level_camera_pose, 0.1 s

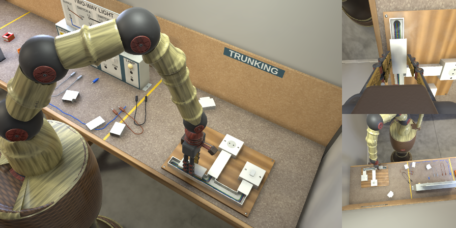R 122 1093 671, 5 100 -1, 53 -2 85, 44. Base. Camera 1176, 2 76 65, 100 -3 0
R530773418505600499553498585044 B500500500

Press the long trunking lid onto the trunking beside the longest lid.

R531773418505600499553498585035
